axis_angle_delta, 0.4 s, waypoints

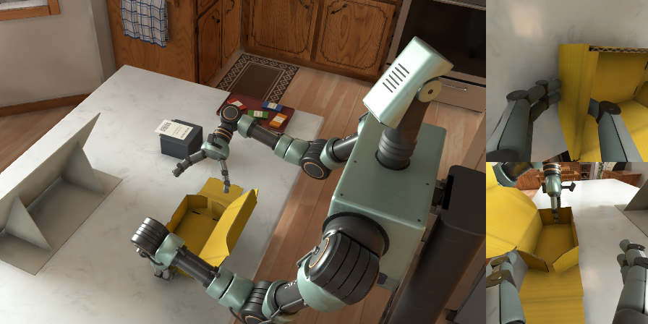R 562 -138 1032, 0 91 -41, 100 1 0, 126, tips 0 -85 139, 12 84 141, -12 84 141. L 518 109 947, 1 -37 -93, 1 -93 37, 6, tips 0 7 143, 12 -16 145, -12 -16 145. Base. Camera 58 787 2073, 27 -69 -67, -91 -41 4

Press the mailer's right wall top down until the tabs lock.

right position: 1.1 2.5 -0.6; rotation: 0.26 0.14 -0.96 0.5; thumb: 0.0 1.4 0.6; index: 0.0 -1.2 0.6; middle: 0.0 -1.4 0.6
left position: 0.0 -0.1 0.0; rotation: -0.89 0.46 -0.01 0.2; gripper: 0.0; thumb: 0.0 -1.7 -0.9; index: 0.0 1.6 -0.7; middle: 0.0 1.8 -0.8
base: 0.0 0.0 0.0
